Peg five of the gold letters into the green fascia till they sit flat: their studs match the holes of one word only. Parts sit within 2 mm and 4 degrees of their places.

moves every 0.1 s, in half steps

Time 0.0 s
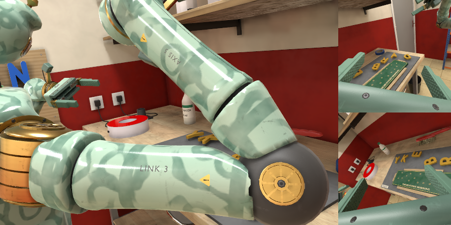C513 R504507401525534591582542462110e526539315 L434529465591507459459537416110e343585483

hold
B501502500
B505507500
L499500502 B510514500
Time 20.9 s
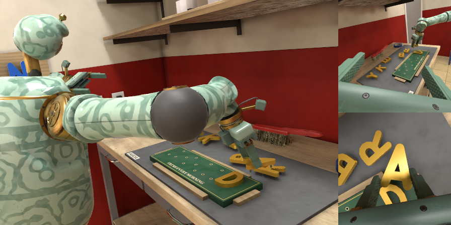C513 R547585430536593511529500404055e501529356 L425529532591507458459537417110e334585550

R406502550502436501500
R403508550502440501500
R405514547502446501500
R419522539499458502500
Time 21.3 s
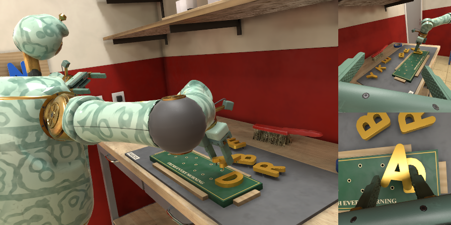C513 R528587440529593524565500424055e501531355 L425529532591507458459537417110e334585550

R440530528499470502500
R464530516502484501500
R487526506502494501500
R496514500
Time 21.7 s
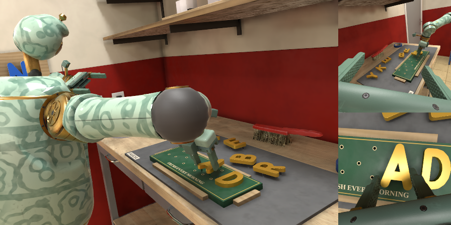C513 R519592444525593528575500434055e502528357 L425529532591507458459537417110e334585550

hold
hold
hold
R500500500
R503502499
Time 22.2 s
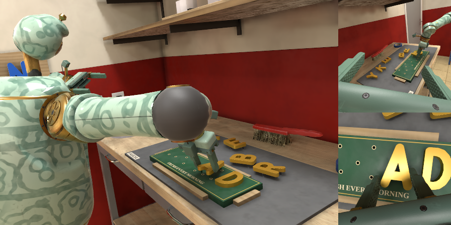C513 R519593444524593528575500434055e502528358 L425529532591507458459537417110e334585550

R504502500
R503502499
R500502500
R500506500
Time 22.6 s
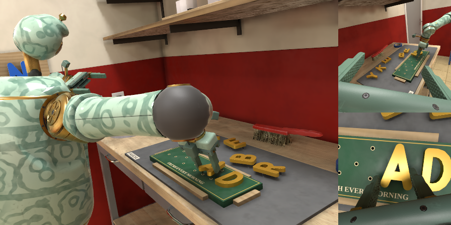C513 R520594444524593528575500434055e503527358 L425529532591507458459537417110e334585550

R500506500
R500508500
R498510499
R498512499
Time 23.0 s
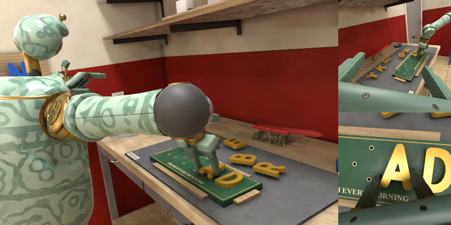C513 R520596444524593528575500434055e503527358 L425529532591507458459537417110e334585550

R500510500
R501506498
hold
hold
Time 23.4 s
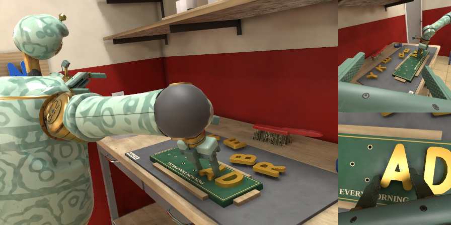C513 R520597444525593528575500434055e503527359 L425529532591507458459537417110e334585550

R500502500500500500510
R500502500500500500508
hold
hold
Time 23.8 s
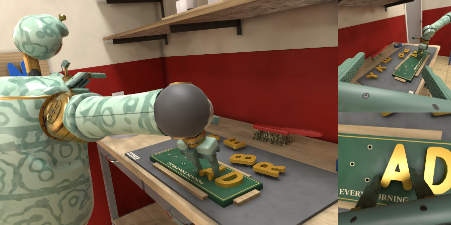C513 R520597444525593528575500434056e503527359 L425529532591507458459537417110e334585550

hold
hold
R498496499
R498484499
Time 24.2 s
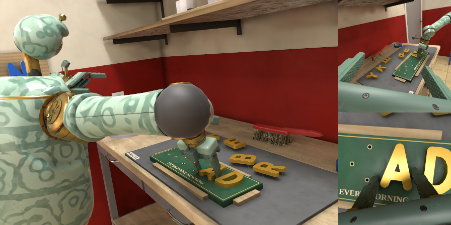C513 R520597444524593528575500434063e503527359 L425529532591507458459537417110e334585550

R501470506
R512450522
R527442543500500500514e519438545
R545452575501498498500e532420581
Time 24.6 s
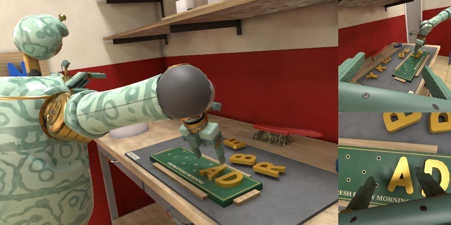C513 R524587450524593528575500434077e505520363 L425529532591507458459537417110e334585550

R556472599501498498515e539424611
R562484612501498498500e537442627
R563492615501496498514e530468625
R565496616e524486624
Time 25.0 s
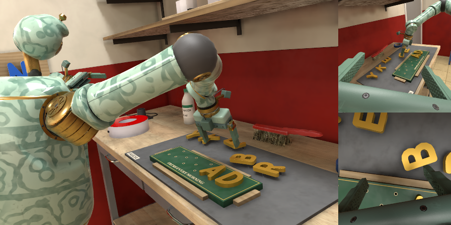C513 R536585474524593529577500436106e512508387 L425529532591507458459537416110e334585550

R565498616503496499500e518500622
R564500613e512514616
R559502605502498497500e506524603
R549508587502498497500
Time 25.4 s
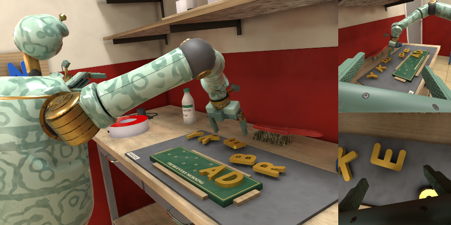C513 R548586497523593530578500438106e515510412 L425529532591507459459537416110e334584550

R538514564
R522518533
R511516509
hold
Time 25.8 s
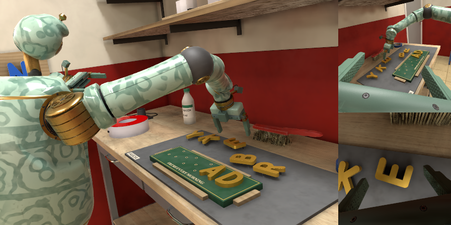C513 R552589503523592530579501438106e515514422 L425529532591507458459537417110e334585550

R502502497
hold
hold
R501508503
R500518507501498498500e506524506
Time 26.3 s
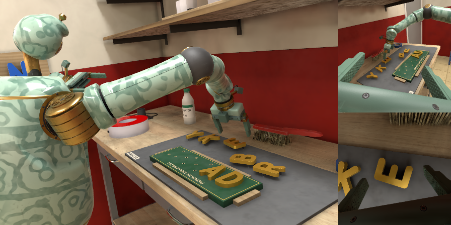C513 R552590504524592531578500438106e515515422 L425529532591507458459537417110e334585550

R500530512501496498500e507534507
R499534509501496498500e507534504
R497522505
hold
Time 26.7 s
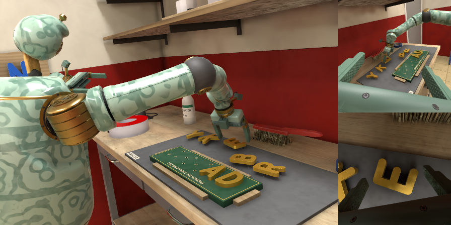C513 R552596505524592531580500440106e517521423 L425530532591507458459537416110e334585551

hold
hold
R500500500
hold
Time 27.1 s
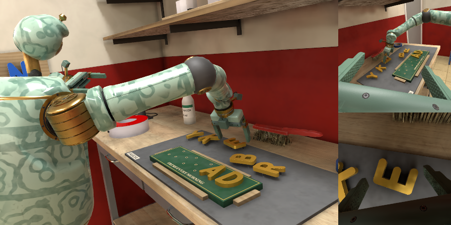C513 R552596505524592532580500440106e516521423 L425529532591507458459537417110e334585551

hold
R499498497 B500501500
R501498494 B500502500
R505500492 B501504500
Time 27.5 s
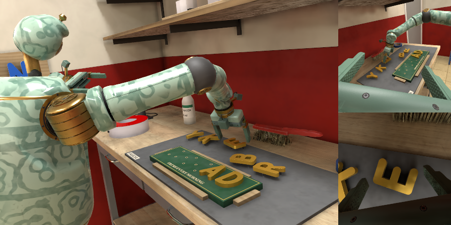C513 R552596505524592532580500440106e516521423 L425529532591507458459537417110e334585551

R507500488 B501506500
R508500486 B501508500
R508498484 B502510500
R510498480 B502511500
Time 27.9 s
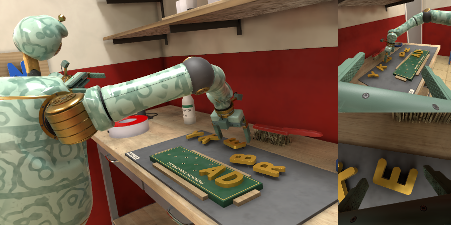C513 R552596505524592532580500440106e515521423 L423529535591507458459537417110e332585554

R514500478 B502512500
R515500476 B502514500
R516498475 B502515500
R516498475 B502515500
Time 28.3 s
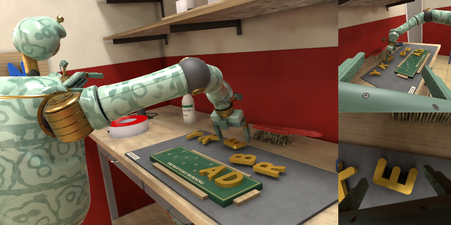C513 R552596505524592532580500440106e513521424 L420529540591507458459537417110e329585558

R517498473 B503516500
R518500471 B503517500
R517500473 B503517499
R517498473 B502516500
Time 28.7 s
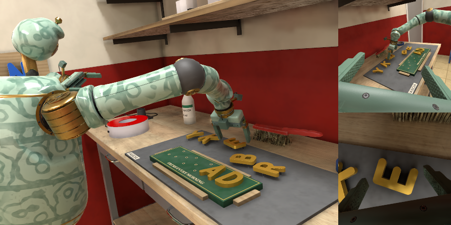C513 R552596505524592532580500440106e509521426 L416529546591507458459537417110e325585564

R518498471 B502516500
R518500471e504512479 B503516500
R516500475499500502500 B503516499
R516500475 B502515500
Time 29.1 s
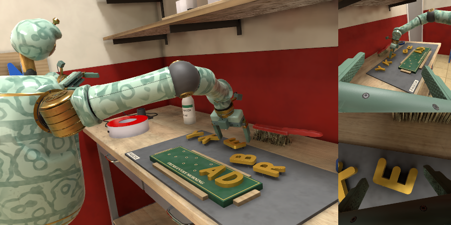C513 R552596505524592531580500440106e506522427 L412529551591507458459537417110e321584570

R515500476 B502514500
R514496478 B502513500
R512498481 B502512500
R509500485 B502510500
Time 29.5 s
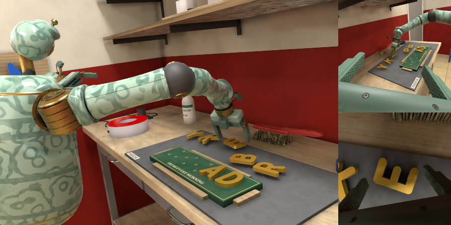C513 R552596505524592531580500440106e503523429 L409529556591507458459537417110e318585574

R508500484 B501508500
R508500486 B501507500
R506498490 B501505500
B501503500
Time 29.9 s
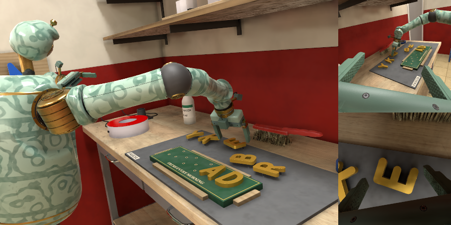C513 R552596505524592531580500440106e501523430 L408529558591507458459537417110e317584577

R501500498
hold
hold
hold
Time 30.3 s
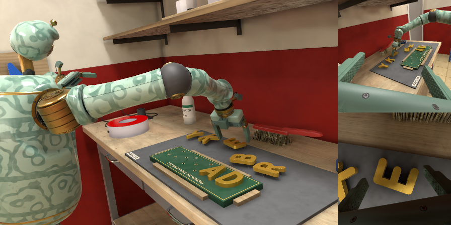C513 R552596505524592531580500440106e501523430 L408529559591507458459537417110e316584577

hold
R502504501
R502510501
R502514501e500496512
R500514500
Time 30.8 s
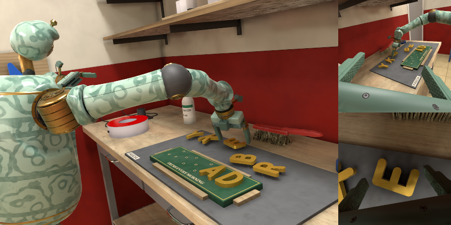C513 R553598506523592531580500440106e501523431 L408529559591507458459537417110e316584577

R500508500
R498508499500500500460e500498504
R500502500500500500460e497488508
R500498500500500500460
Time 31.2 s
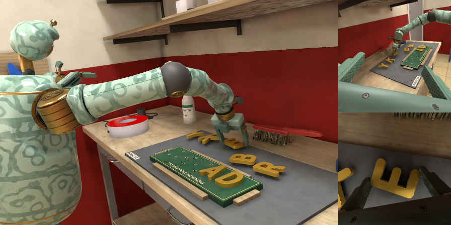C513 R553599506524592531580500440090e501522433 L408529559591507458459537417110e316585577

R500498500500500500490
R501496498500500500490
R499496497500500500490
hold
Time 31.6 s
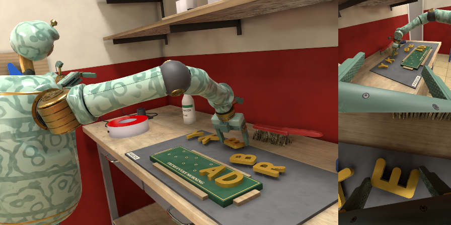C513 R553599506523592531580500440090e501522433 L408529559591507458459537417110e316585577

hold
R500500500
hold
hold
hold
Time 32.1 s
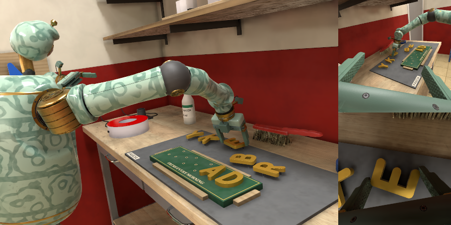C513 R553599506523592531580500440090e501522433 L408529559591507458459537417110e316585577

R498484499
R497470498500502500500
R488450485500512500500
R476440471500524500500
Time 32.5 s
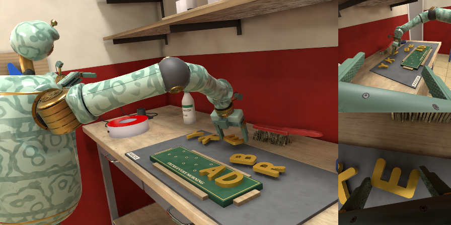C513 R552594505525592530578500437090e500518431 L408529559591507458459537417110e316585577

R460444451500540500500
R447462434500556500500e481454443
R442478426500566500500
R442488426499570502500
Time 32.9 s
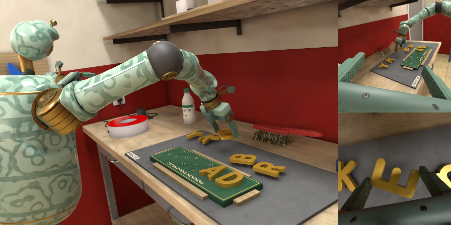C513 R542585493534592520550500414090e496508419 L408529559591507458459537417110e316585577

R443494429499572502500
R442498431499572502500
R441502428500572500500
R439504427498572499500
